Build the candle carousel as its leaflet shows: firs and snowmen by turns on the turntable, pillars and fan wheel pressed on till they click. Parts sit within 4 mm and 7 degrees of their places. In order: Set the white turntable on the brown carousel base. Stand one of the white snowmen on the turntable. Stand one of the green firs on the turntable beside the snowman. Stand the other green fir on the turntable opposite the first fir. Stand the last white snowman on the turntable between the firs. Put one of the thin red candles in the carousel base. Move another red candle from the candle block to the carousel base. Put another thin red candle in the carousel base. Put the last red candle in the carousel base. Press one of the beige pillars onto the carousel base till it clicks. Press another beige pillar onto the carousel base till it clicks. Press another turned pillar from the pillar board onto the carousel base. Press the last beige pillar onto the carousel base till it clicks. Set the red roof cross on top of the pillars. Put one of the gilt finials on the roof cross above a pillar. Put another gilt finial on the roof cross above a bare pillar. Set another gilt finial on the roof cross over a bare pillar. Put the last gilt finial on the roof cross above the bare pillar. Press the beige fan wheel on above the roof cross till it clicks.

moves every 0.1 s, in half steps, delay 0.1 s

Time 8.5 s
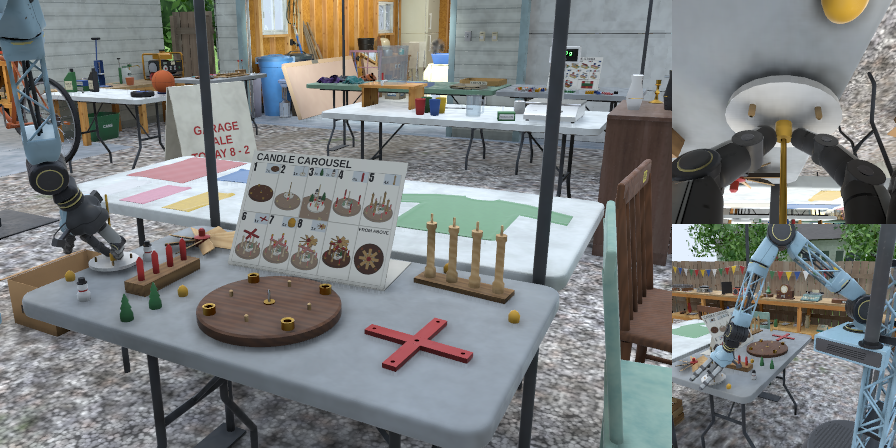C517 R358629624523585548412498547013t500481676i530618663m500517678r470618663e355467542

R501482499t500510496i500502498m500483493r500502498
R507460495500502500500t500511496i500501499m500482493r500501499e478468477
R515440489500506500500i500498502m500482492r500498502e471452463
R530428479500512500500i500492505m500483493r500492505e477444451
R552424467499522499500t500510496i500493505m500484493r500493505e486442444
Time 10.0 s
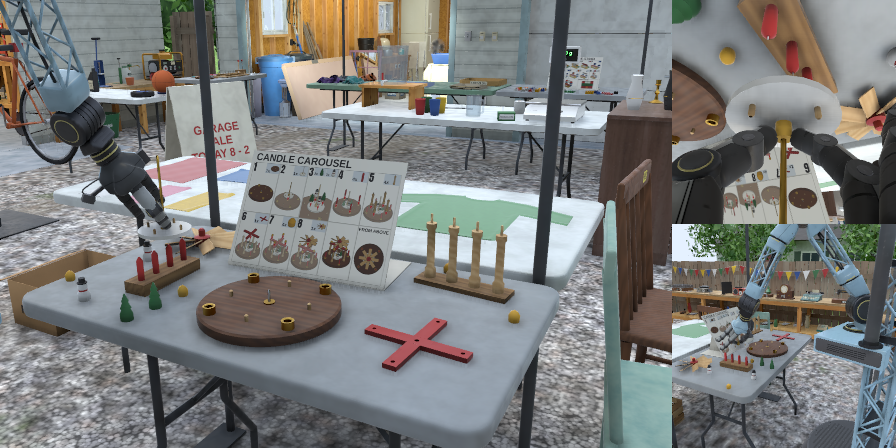C517 R404600594547585525458497591011t500481676i530604673m500516678r470604673e361443517

R595498441499538499500
R595500438499538499500i500505497m500471486r500505497
R595504438500540500500
R595506441500540500500
R595510441499538499500
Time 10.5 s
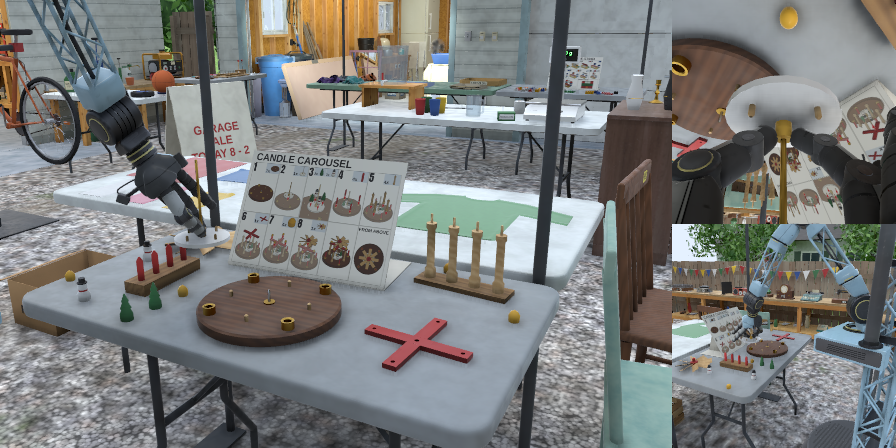C517 R427600579552585509488498599011t500481676i530606672m500516678r470606672e368444516

R595514441499538499500
R594520442500538500500
R594524442500536500500e560526512
R584530447500532500500
R569536454500528500500
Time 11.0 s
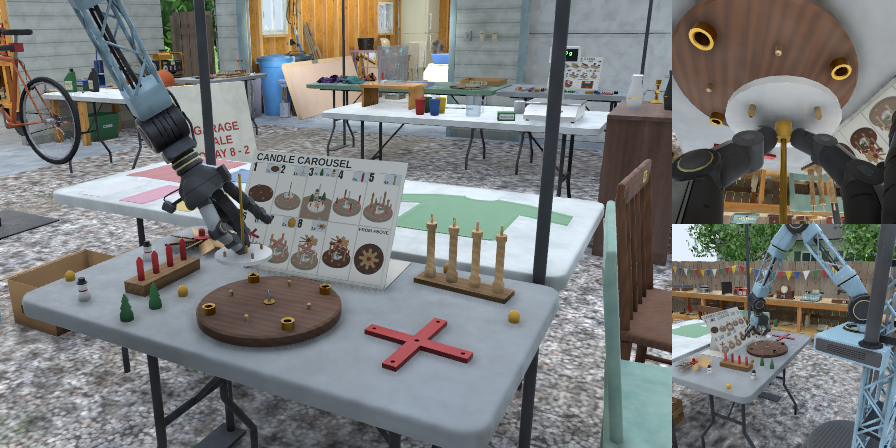C517 R454605562551585489525498597011t500481676i530608670m500516678r470608670e384450519

R547536470499520499500
R526532483499512499500
R514522491
R506510497
hold
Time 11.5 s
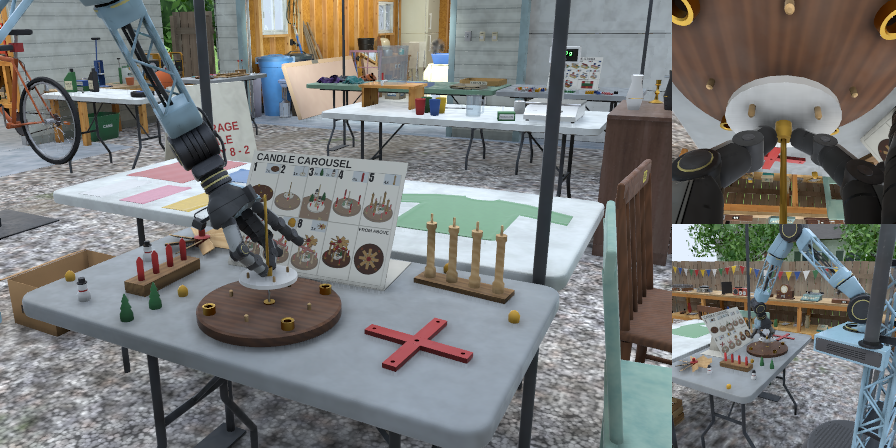C517 R463613556550585481538499593011t500481676i530608670m500516678r470608670e389456523

hold
hold
R499504499503500500500
R496508499504502498500
R496510499
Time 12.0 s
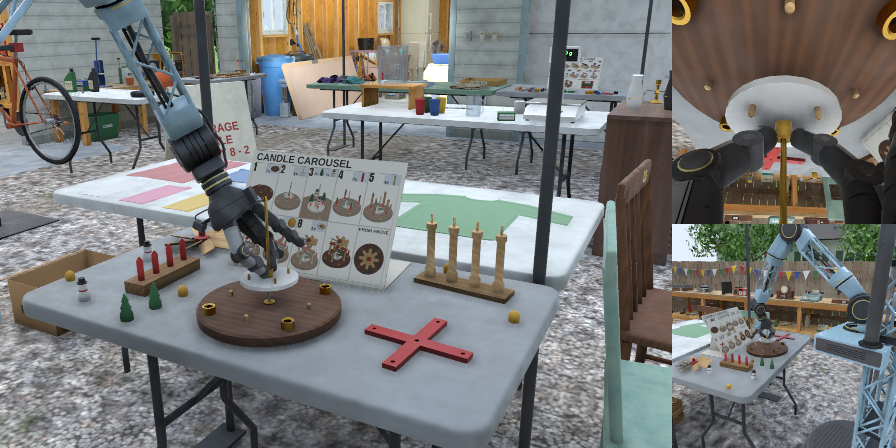C517 R463614556550585482537498593011t500481676i530608670m500516678r470608670e389456523

R499508499
R500506500
R500504500
R499506501
R500508500
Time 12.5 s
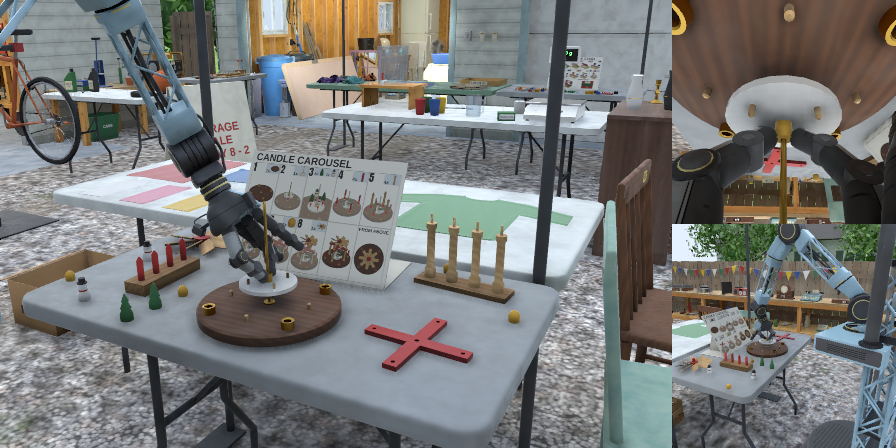C517 R462616556550585482538497592011t500481676i530608670m500516678r470608670e388458526

R500512500
R500516500
R500518500
R500518500
R500518500
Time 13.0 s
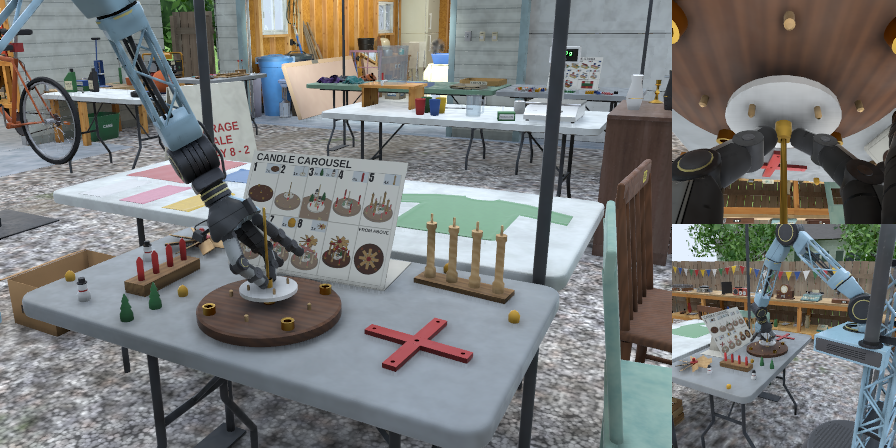C517 R462620556550585482538497592011t500481676i530608670m500516678r470608670e388461528

R499516499
R499510499
hold
R500500500
hold
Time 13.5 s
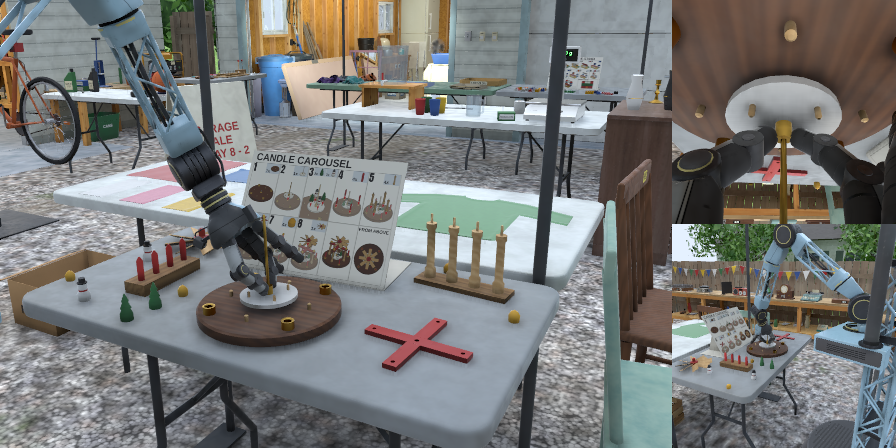C517 R462623556550585482538496592011t500482675i530608670m500516678r470608670e388462530

Rt500513495m500478490
Rt500504498m500492497
R500498500t500499500m500500501
Rm500501500
R500498500
Rt500499500m500500499
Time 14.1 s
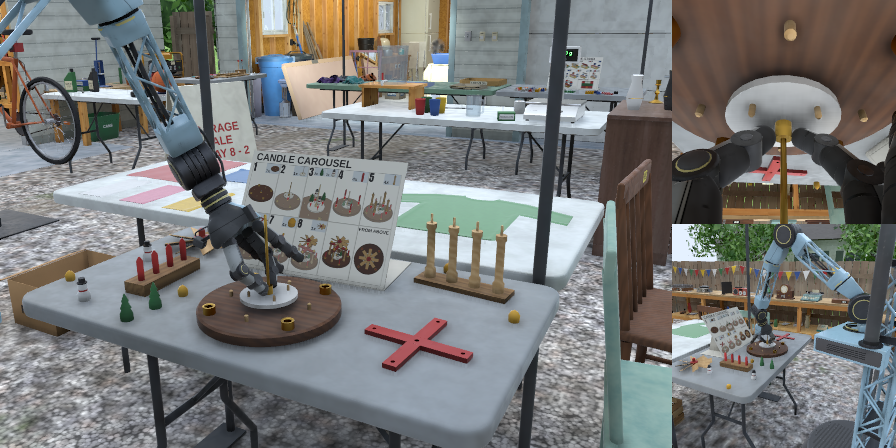C517 R462622556550585483538496592015t500479676i530608670m500518679r470608670e388462530

Rt500497499m500502499
Rt500493500i500505496m500507500r500505496
R500498500t500489500i500507495m500510500r500507495
Rt500488500i500513490m500512500r500513490
R499496499t500491500m500509500
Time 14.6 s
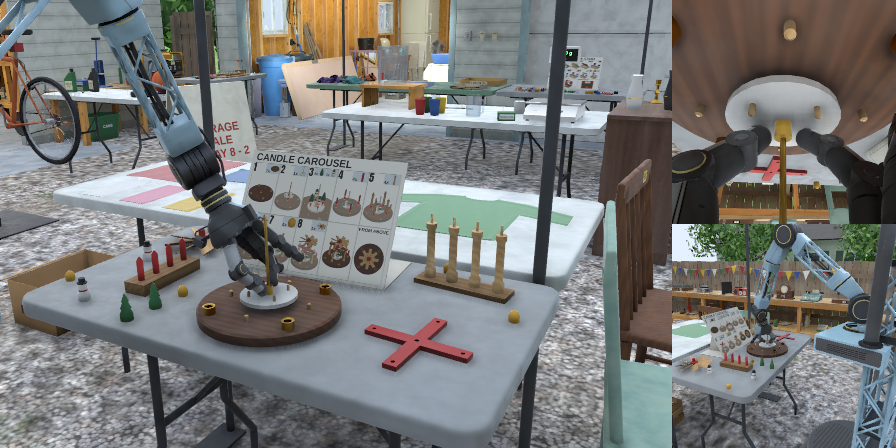C517 R462622556550585483538496592027t500474676i530609669m500524678r470609669e388462530

R492488503i500509493r500509493
R483478506i500505495r500505495
R469464513i500504496r500504496
R457450517
R441440520500498503500
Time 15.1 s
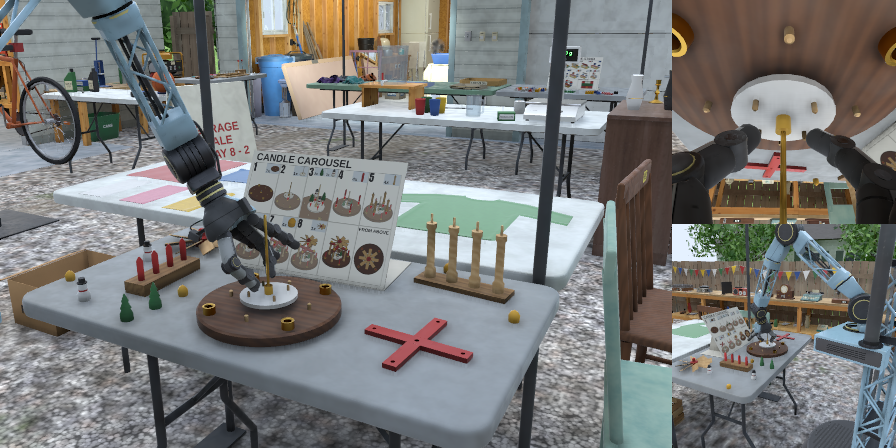C517 R459618557550585483538496592044t500465676i530622659m500533678r470622659e386459527

R430440517502498504500
R412454517503498506500
R396470516503496508500e469464466
R389484515503496511500
R392492512503496511500
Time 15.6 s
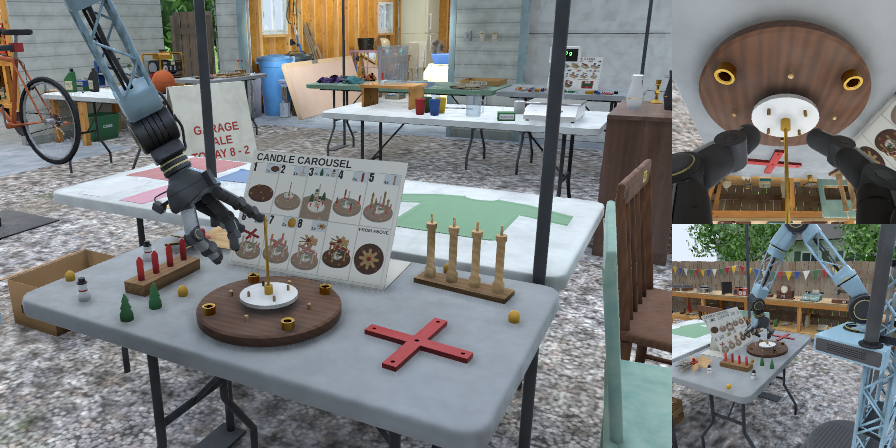C517 R438605562547587486536495593045t500465676i530624657m500533678r470624657e376447518

R389496515503496511500
R387500516503496511500
R389502515505496510500
R390506513505496510500
R387508516505494513500
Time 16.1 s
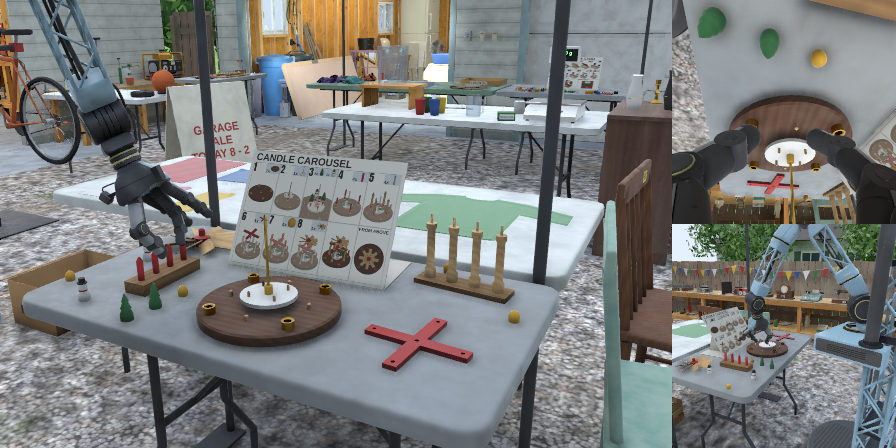C517 R406604566540591492532494595045t500465676i530624657m500533678r470624657e365442514

R389510515505496513500
R390514513503496511500
R389518515503496511500
R392524515503494511500
R399530513503496511500
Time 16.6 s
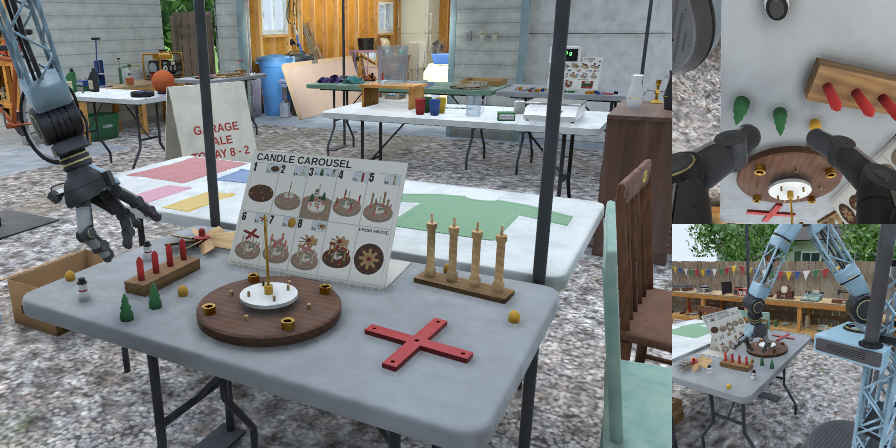C517 R377608570531595497528494596045t500465676i530624657m500533678r470624657e357442516

R413536512503496511500
R431540510503496508500e483524530
R458538505
R480532501
R494518500
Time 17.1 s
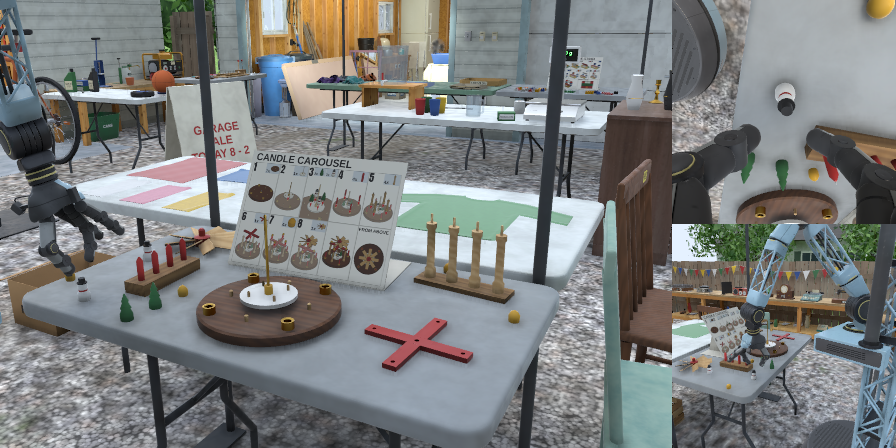C517 R358617573526597500526493596045t500465676i530624657m500533678r470624657e351448523

hold
R500500500
hold
R501502501t500502500m500498500
R502510504t500505500m500495500
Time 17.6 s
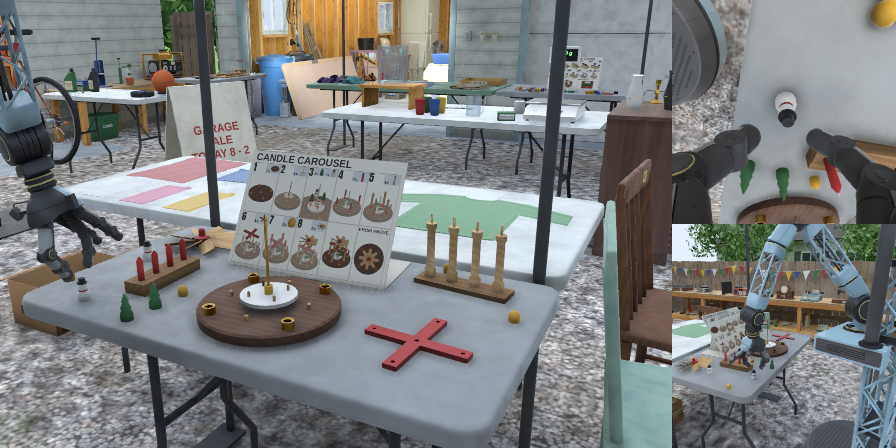C517 R358619573526597500526493596045t500465676i530624657m500533678r470624657e351448524

R503522508500500503500t500508500m500492500
R502540507t500511500m500490500
R502552504t500512500m500489500
R499548501t500511500m500489500
R499534501t500503499i500499501m500495498r500499501
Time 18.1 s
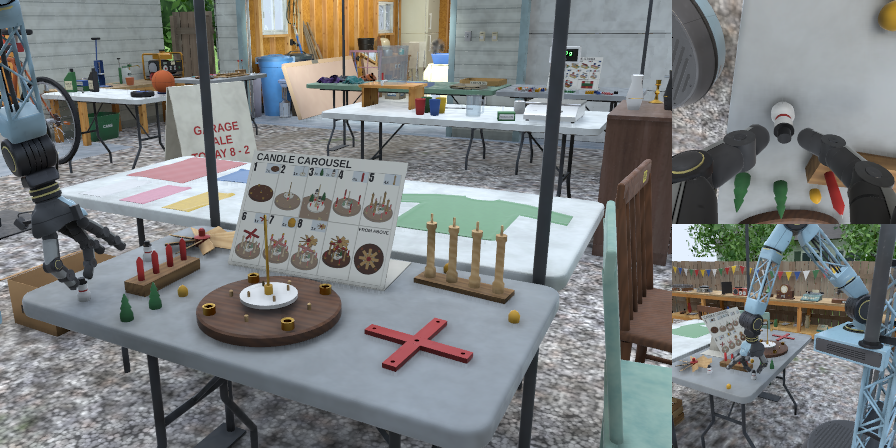C517 R358628575524597500526494596020t500477676i530624657m500520678r470624657e350455532

R501516499t500504498i500495505m500491496r500495505
R501506499t500507496i500493506m500486494r500493506
Rt500508497i500492506m500488496r500492506
Rt500509497i500492506m500488496r500492506
Ri500492506r500492506
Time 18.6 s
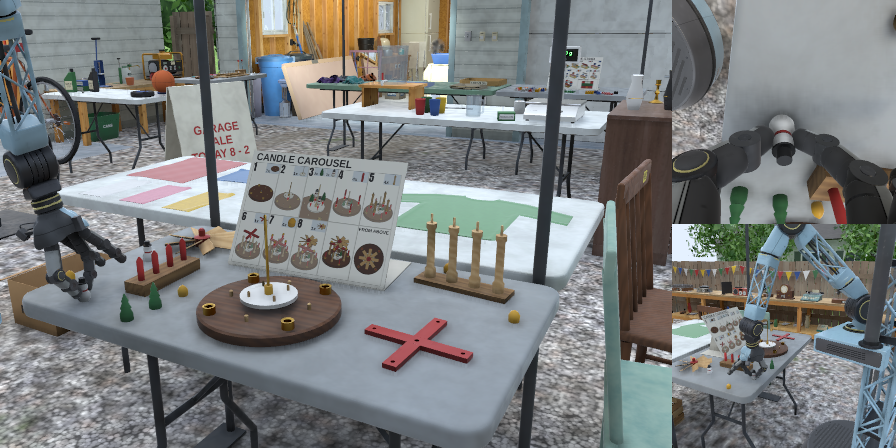C517 R358631575524597500526494596015t500479675i530616664m500517677r470616664e348457533

Ri500492505r500492505
Ri500492505r500492505
Ri500492505r500492505
Ri500492505r500492505
R500498500i500492504r500492504
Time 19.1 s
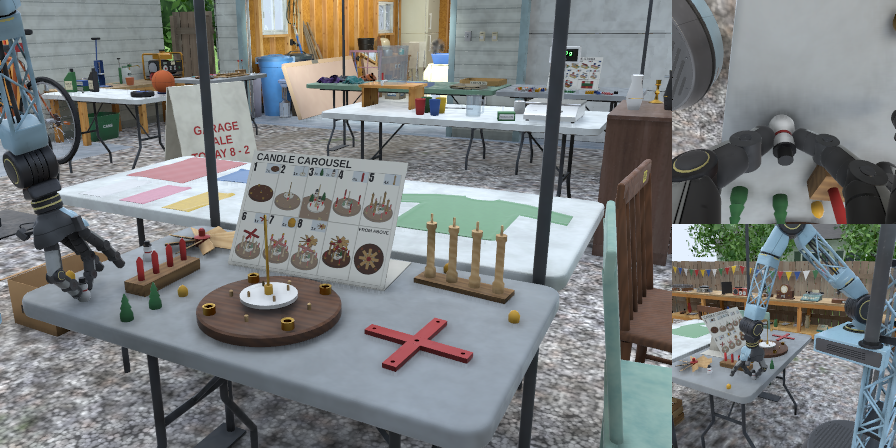C517 R358631575524597500526493596015t500479675i530606671m500517677r470606671e348457533

R501486501
R504472501
R515454498500502500500i500496501r500496501
R531442499
R557436497500504500500
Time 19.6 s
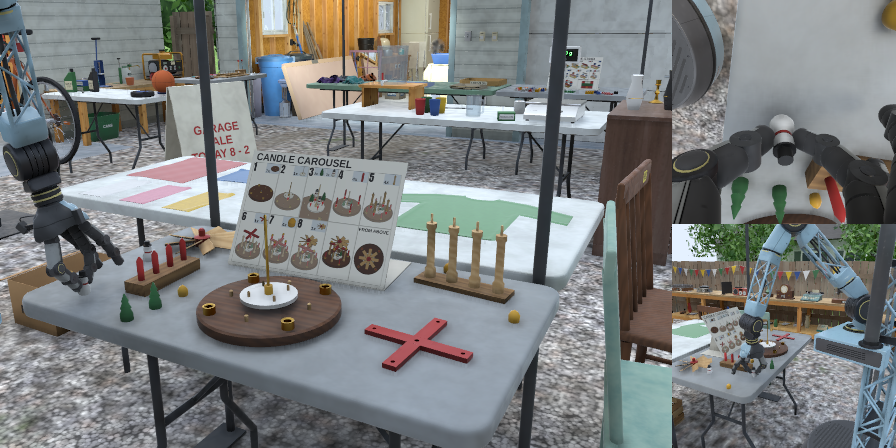C517 R360624575525597500527493596015t500479675i530595676m500517677r470595676e353451527

R576438497500506500500
R593446496500508500500
R600454494499508501500e568478459
R606464494497510500500e565486465
R607470495499510499500e557490471
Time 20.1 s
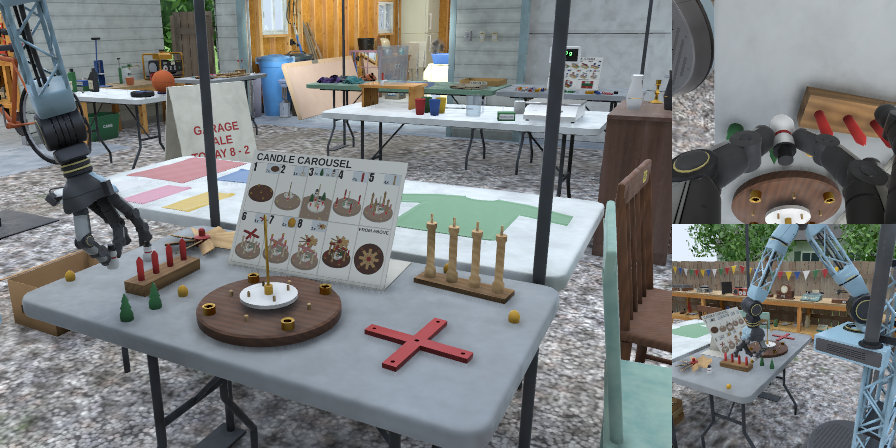C517 R382610574524597499532493595015t500479675i530594676m500517677r470594676e368443515

R607476495500508500500
R607480495500508500500
R610486492500510500500
R609490494500510497500
R610494492500508497500
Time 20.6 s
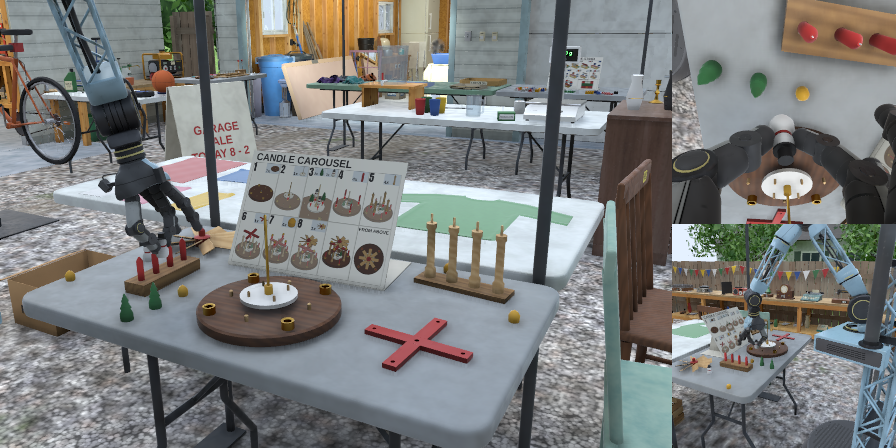C517 R408605572524597497539494592015t500479675i530594676m500517677r470594676e380443510

R610498492500508500500
R611502491500508500500
R613506489501508499500
R608514488501508499500
R604522487500508500500
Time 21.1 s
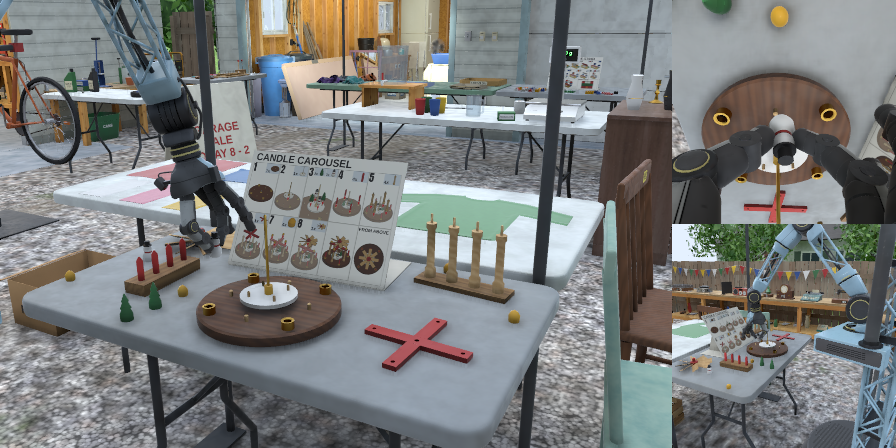C517 R437605570524597494546494589015t500479675i530594676m500517677r470594676e393447508

R589530486
R569532487501504499500
R543528488
R525522493
R511514494
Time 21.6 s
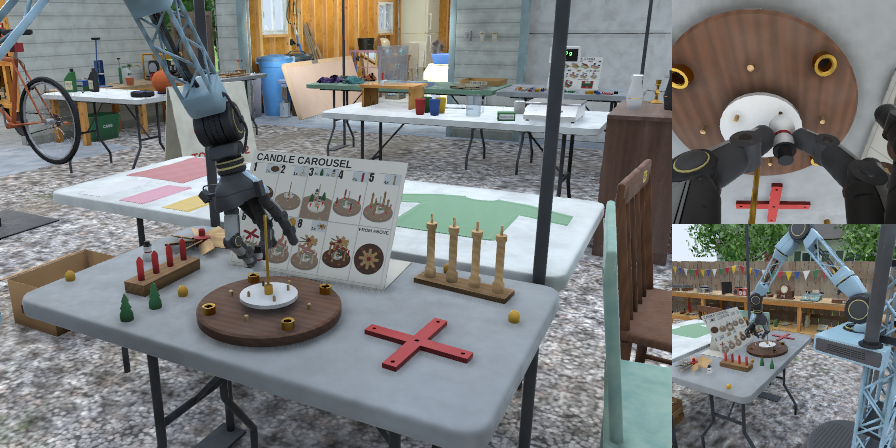C517 R458612566523597494550494586015t500479675i530594676m500517677r470594676e406455510

hold
hold
hold
R503504497504500496500
R503510494508500494500
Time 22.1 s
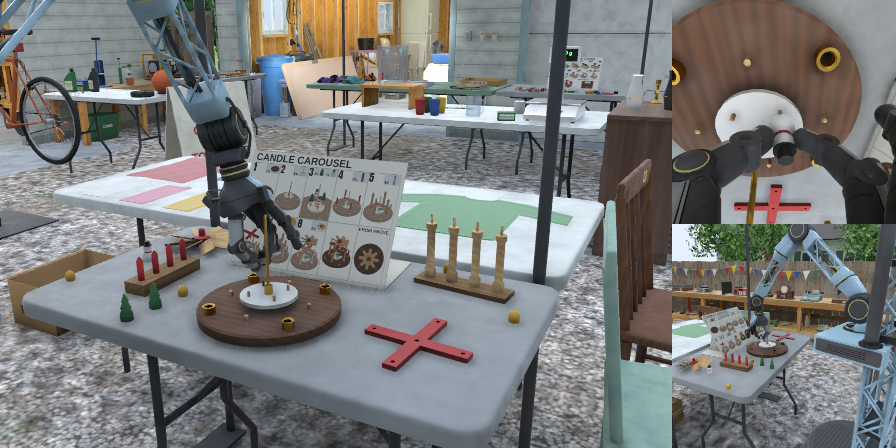C517 R459614566524597494550493586015t500479675i530594676m500517677r470594676e406455510

R500512494507500495500
R500510497e503502500
R500508500e507504501
R500506500
R500506500
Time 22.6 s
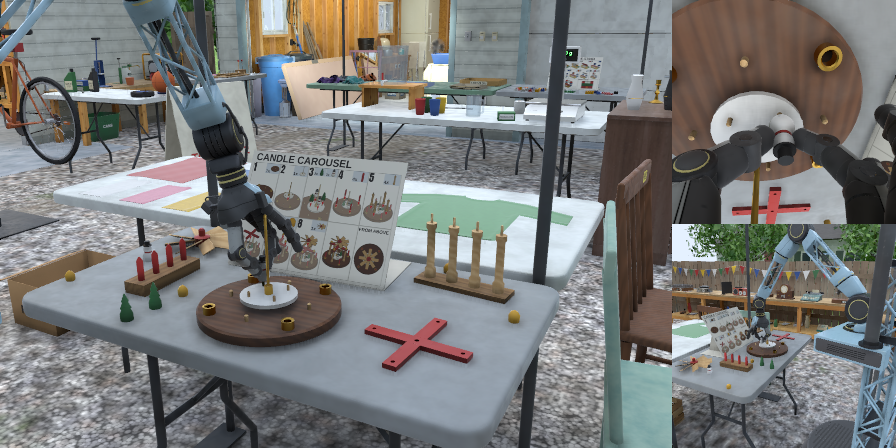C517 R460616565526596497550489586015t500479675i530594676m500517677r470594676e405455511

R500508500
R500510500
R500512500
R500512500
R500510500
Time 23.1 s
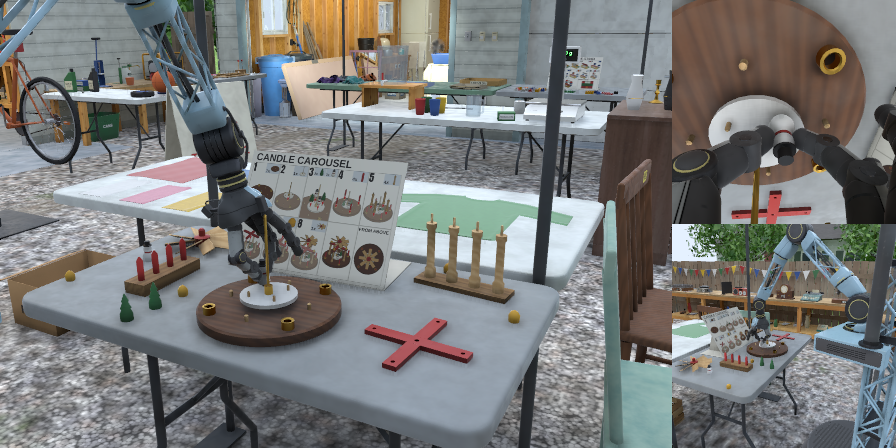C517 R460618565526596497550489586015t500479675i530594676m500517677r470594676e406456513

hold
R500502500
hold
hold
R499498499t500506498m500490497
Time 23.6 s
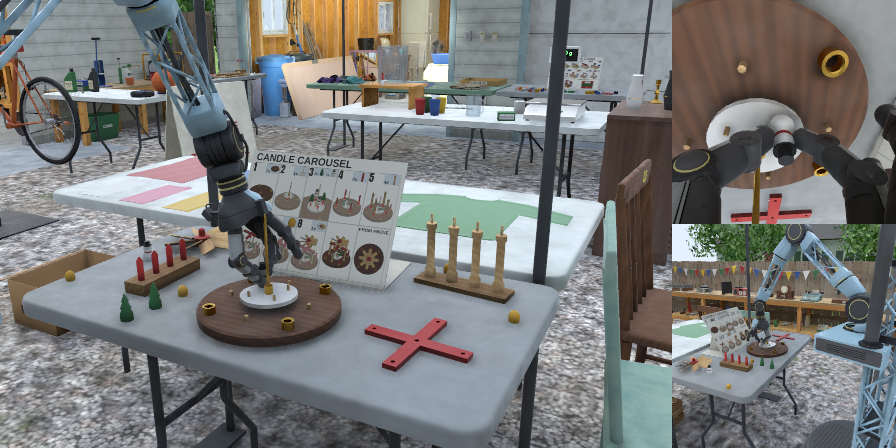C517 R460620565526596497550489586015t500480675i530594676m500518677r470594676e406457514

Rt500502499m500497499
R500498500t500499500m500500499
Rm500501500
Rt500499500
Rt500499500m500501500
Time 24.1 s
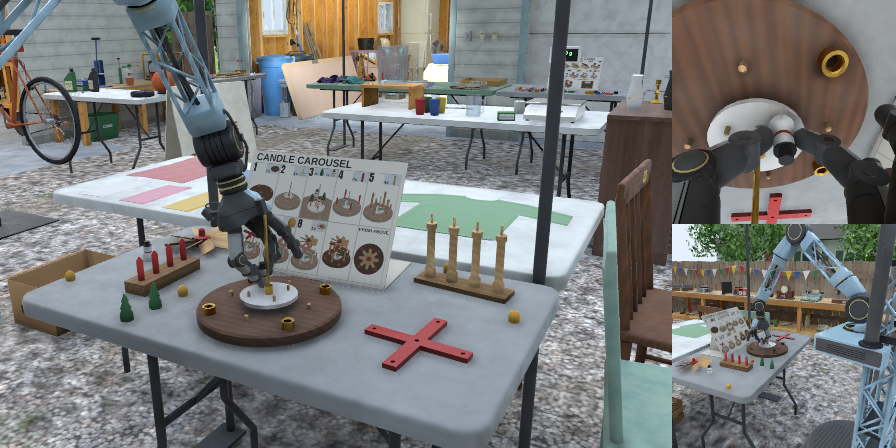C517 R460620565526596497550489586018t500478675i530594676m500519677r470594676e406457513

R500498500t500496500i500504498m500503500r500504498
Rt500492500i500512494m500508500r500512494
R500496500t500489500i500516491m500511500r500516491
R500496500t500489500i500520488m500511500r500520488
R501486499
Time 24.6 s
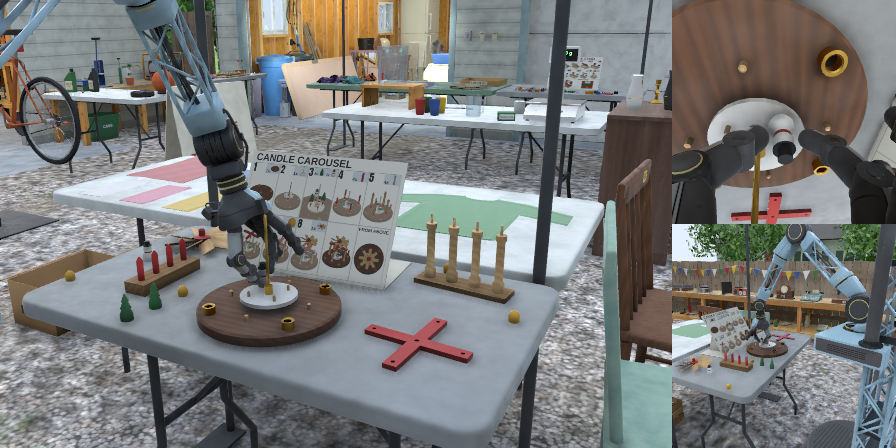C517 R460619565526596497550489586032t500471675i530604671m500526678r470604671e406457513

R501472499i500510493r500510493
R500450500i500508494r500508494
R493436499500502500500
R460436499500520500500t500500501i500504497r500504496
R425450496499542501500
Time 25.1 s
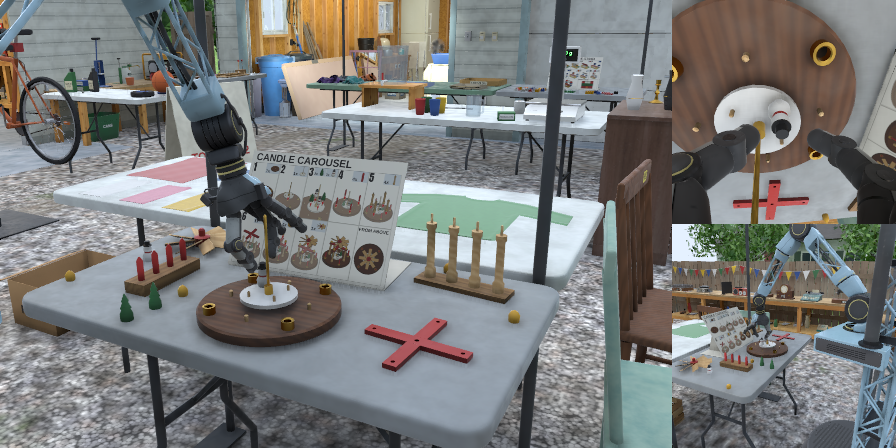C517 R459610565527596498550488586046t500464675i530623658m500534678r470623658e403451508

R401468493496556502500i500501499r500501499
R397484485496564502500
R399494480496568502500
R399500478497568503500
R400506476497568503500e466496510
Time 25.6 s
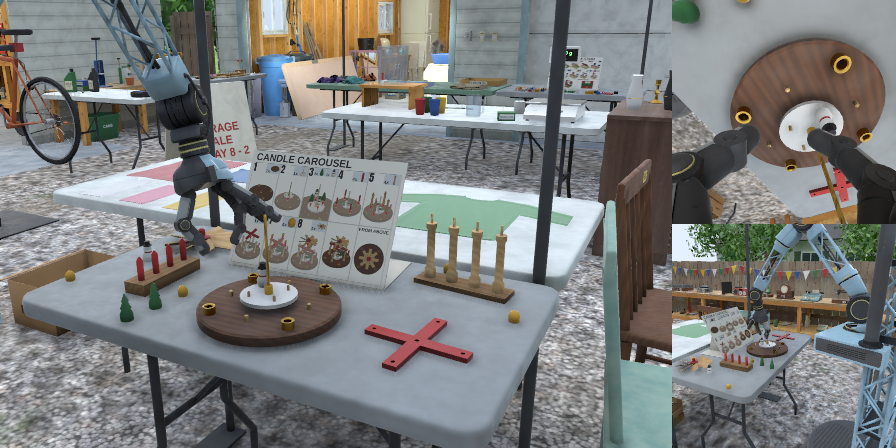C517 R436602562521597485585490552046t500464676i530625657m500534678r470625657e387445509

R403510473497568503500
R404516475497568503500
R403520476499568504500
R405528473499568504500
R411534473499566504500
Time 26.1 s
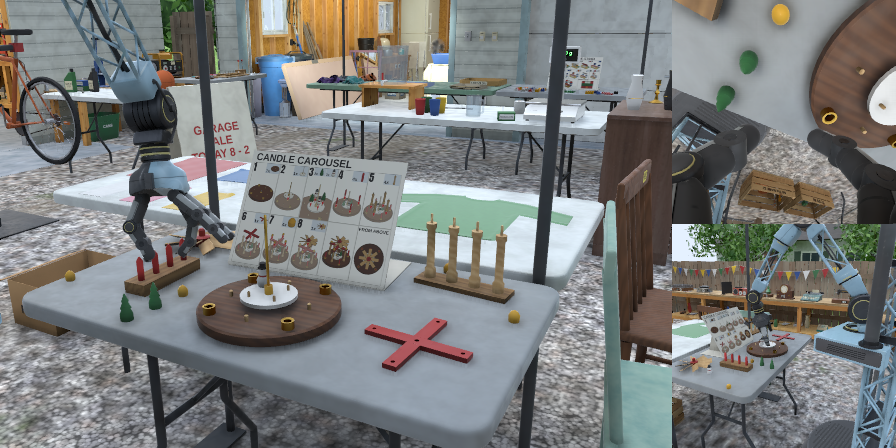C517 R408605555505597475599492487046t500464676i530625657m500534678r470624657e377444513

R423544478500556503500
R440548483500542503500
R465544487500526503500
R483534492500512503500
R494518497
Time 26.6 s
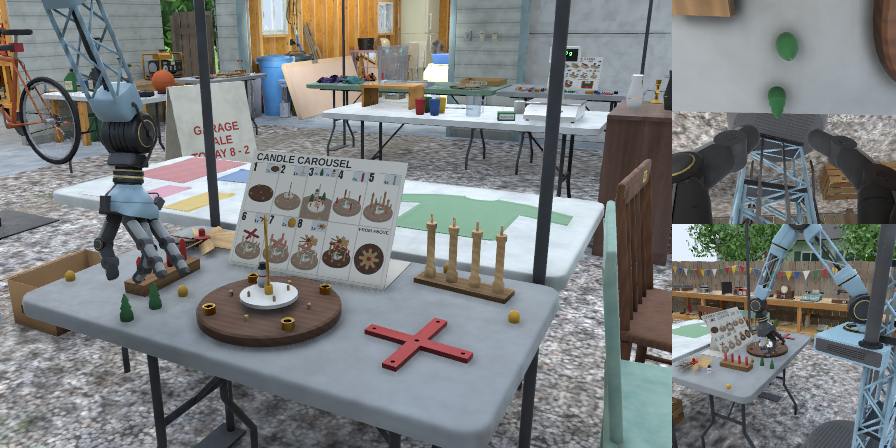C517 R392615551494597475587493451046t500464676i530625657m500534678r470624657e375447518

hold
hold
R500514500t500502500m500499501
R499530501501500499500t500506500m500495501
R499550501t500509500m500492500
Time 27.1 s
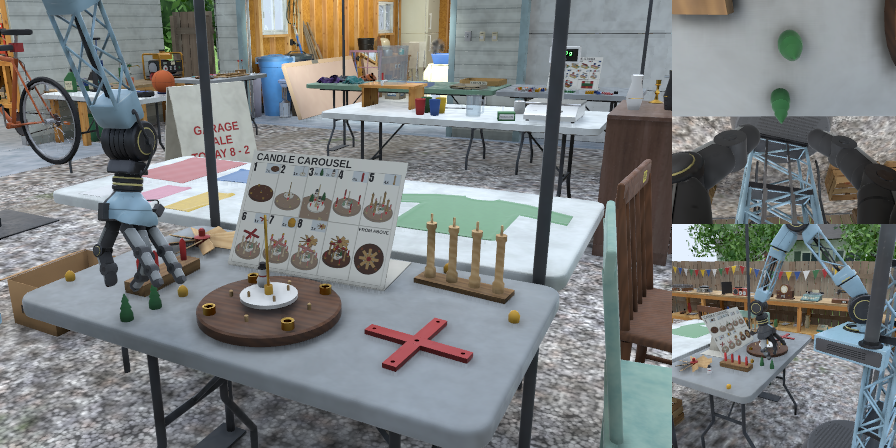C517 R392618550493597476587494450046t500464676i530625657m500534678r470624657e376449520

R499560501t500511500m500490500
R500556500t500512500m500489500
R500540500t500507500
R501518499t500504499i500498502m500494498r500499501
Rt500507498i500494505m500489496r500494505
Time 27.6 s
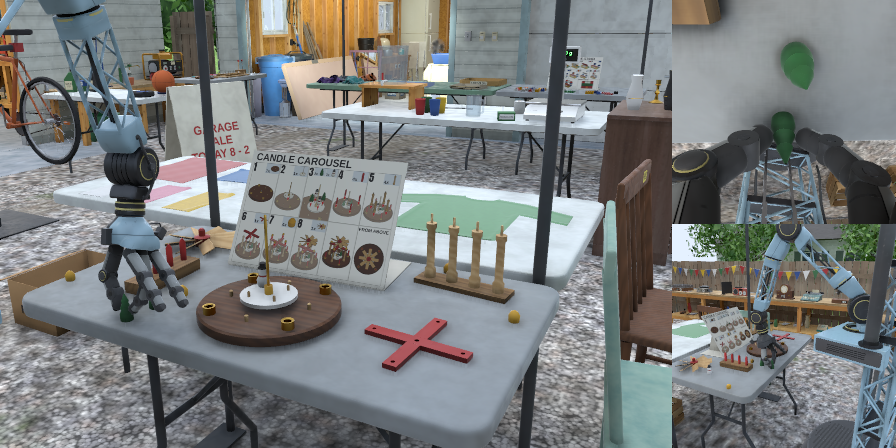C517 R391632551493597476586494450020t500478676i530625657m500521679r470624657e379458529

R500500500t500510496i500493506m500485494r500493506
Ri500493506r500492506
Rt500510496i500492506r500492506
Ri500492506m500486495r500492506
Rt500509497i500492506r500492505
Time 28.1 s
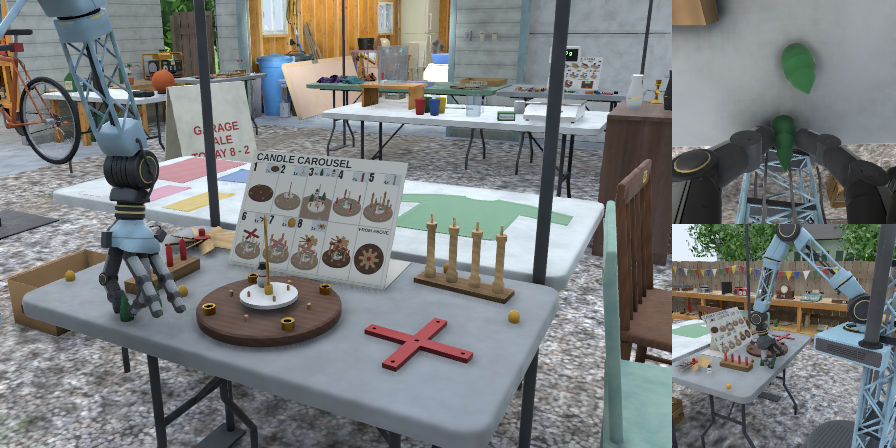C517 R391632551493597476586494450016t500479675i530616664m500519678r470615664e379458529

R500498500i500492505r500492505
R504486504r500492505
R508472510i500497502r500492505
R515454519i500495503r500492504e500476473
R522440529r500493503e501470469
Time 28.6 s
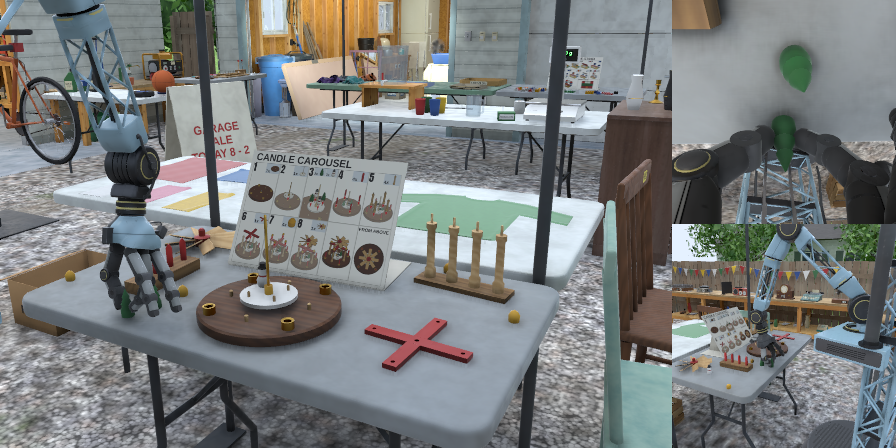C517 R392628552493597476586494450016t500479675i530606671m500519678r470602673e378455526

R534422540500502500500i500498501r500495502e498466463
R543412545i500499500r500496502e500468462
R550410546500504500500
R559412543500506500500i500498501
R564414540497506500500i500496502
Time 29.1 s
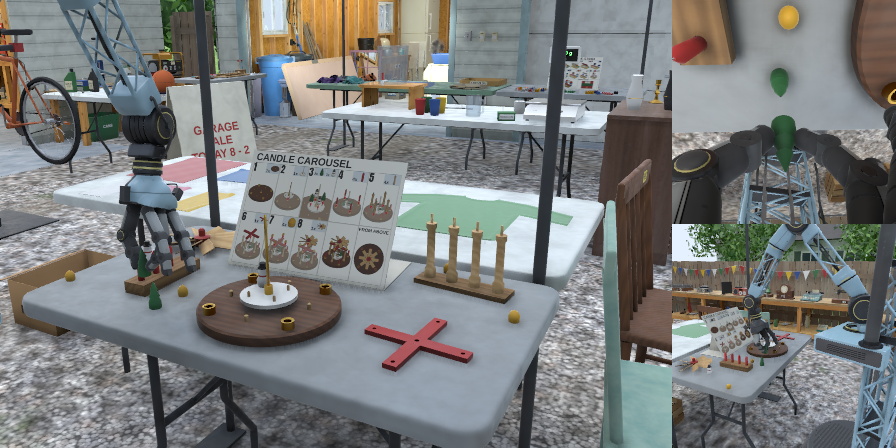C517 R401609561493597477586494449016t500479675i530601674m500519678r470595676e378448518

R570416539497508500500
R578422536500510500500
R585428532500510500500
R592434527500512500500
R594442524499512501500i500498500
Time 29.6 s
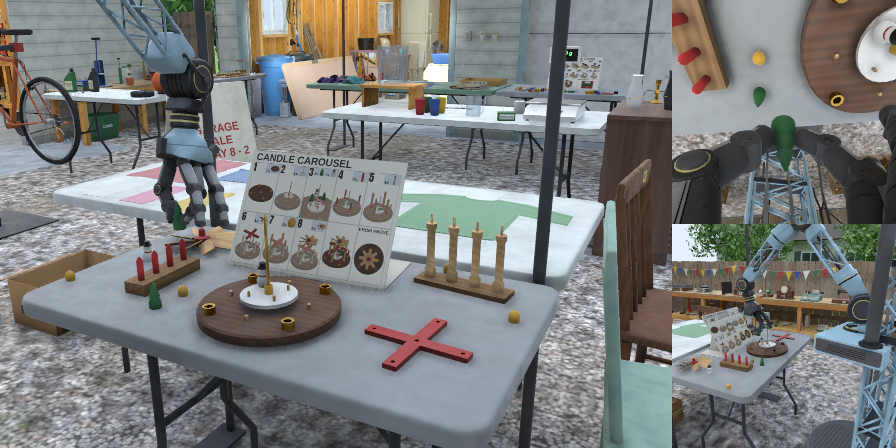C517 R420588571491597477581494442016t500479675i530598675m500519678r470594677e382445512

R601450520500514500500
R607460514500516500500i500498501
R612470508500518500500
R615482502500518500500
R616498495500520500500
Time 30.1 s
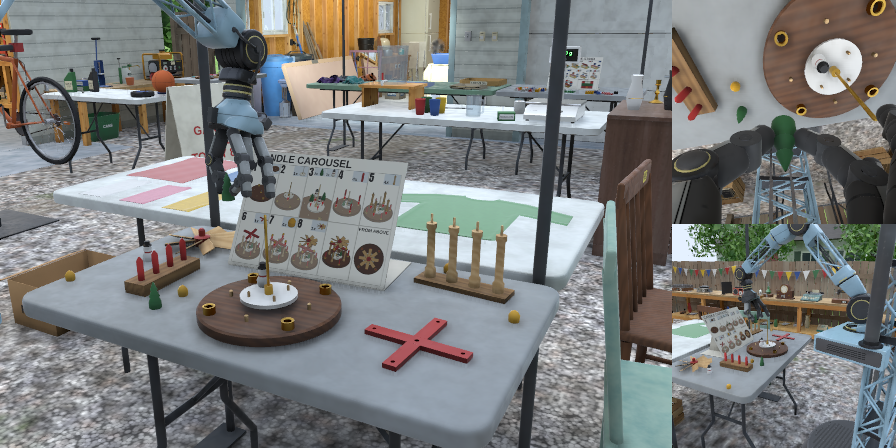C517 R449575576487597478572494431016t500479675i530595676m500519678r470594677e395452514

R613516487499522499500
R604538478499522499500e568548508
R592556473501520499500e567548504
R572576466501518499500
R546592461501516499500
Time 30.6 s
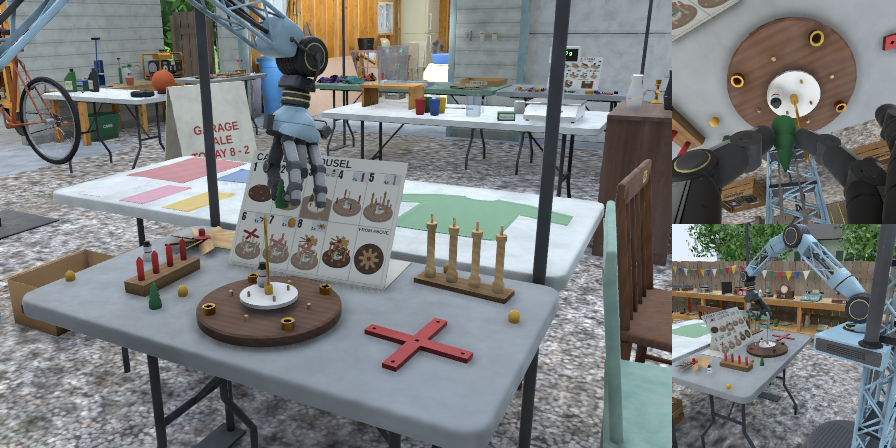C517 R476583571483597481558494419016t500479675i530595677m500519678r470594677e412465517

R517602461501512499500
R497602462501510499500
R480592468
R473576476
R477554481
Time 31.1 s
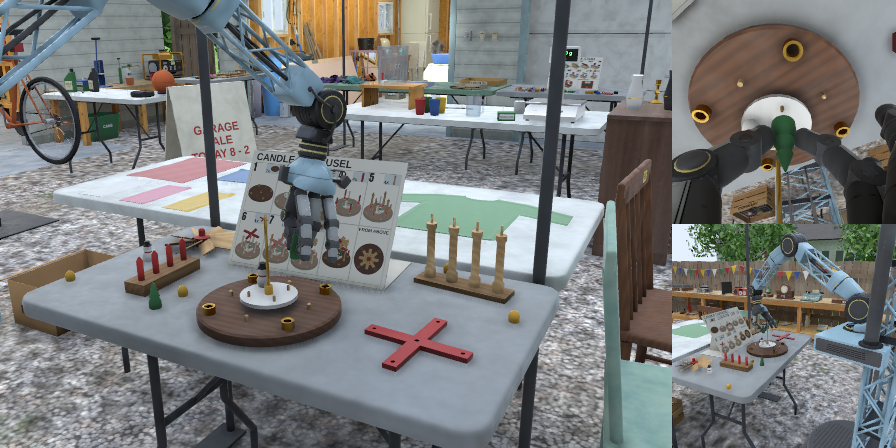C517 R479606562482597482550494414016t500479675i530595677m500519678r470594677e417471519

R484536488
R491516495
hold
R500498500500502500500
hold
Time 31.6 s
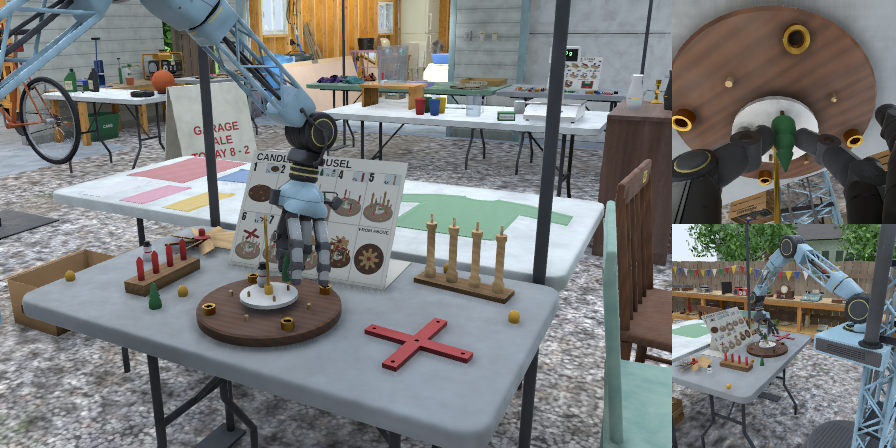C517 R475615559482597482550494414016t500479675i530595677m500519678r470594677e417472520

R500500500500500500500
R500500500
R500504500501500501500
R500510500504500501500
R500512497
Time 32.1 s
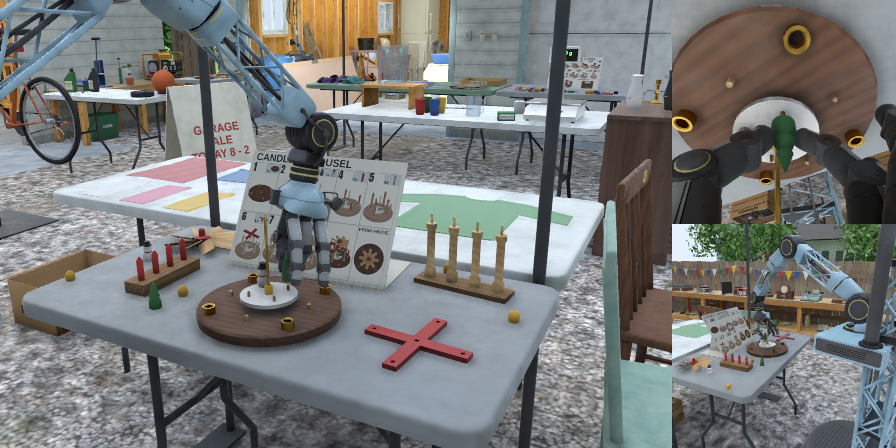C517 R475616560482597484550495413016t500479675i530595677m500519678r470594677e418473520

R500510497
R500510500
R500508500
R500506500
R500508500
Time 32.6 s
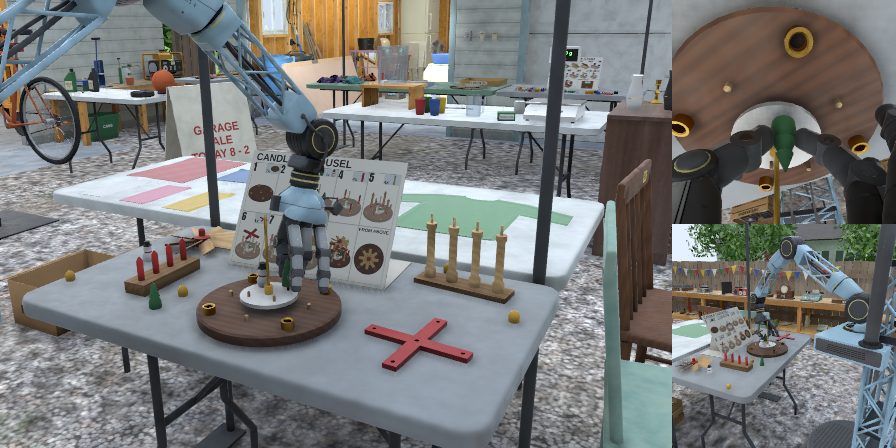C517 R475618559482597484550495413016t500479675i530595677m500519678r470594677e419474520

R500510500
R500512500
R500512500
R500510500
R500506500
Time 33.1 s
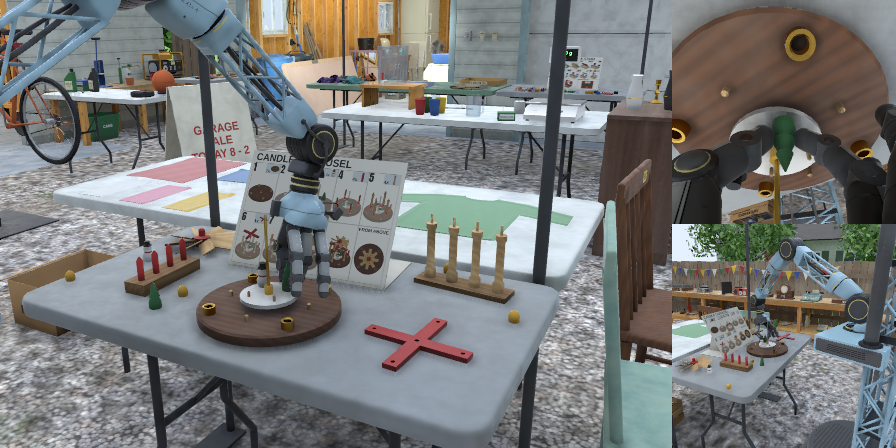C517 R475621560482597484550495413016t500479675i530595677m500519678r470594677e419475521

hold
hold
Rt500505498m500493498
R499498499t500499500m500499500
Rm500501500
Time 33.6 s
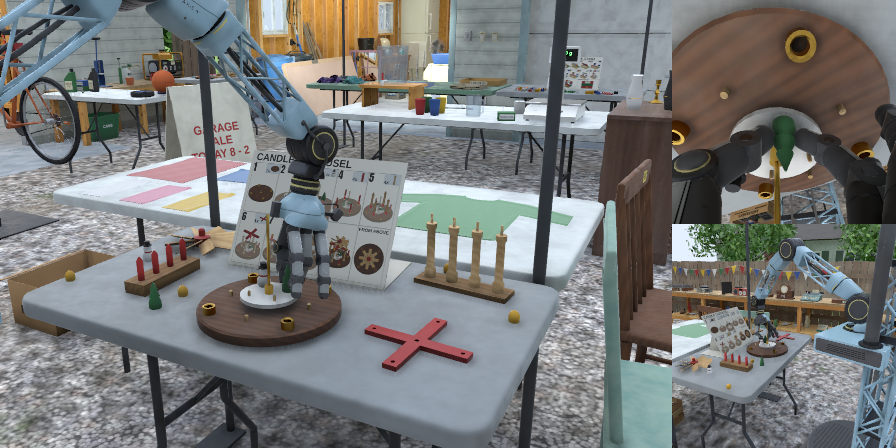C517 R475621560482597484550495413017t500479675i530595677m500519678r470594677e419475521

R500498500t500499500
Rt500499500m500501500
Rt500499500
Rt500495500i500502499m500505500r500502499
R500498500t500491500i500515491m500508500r500515492
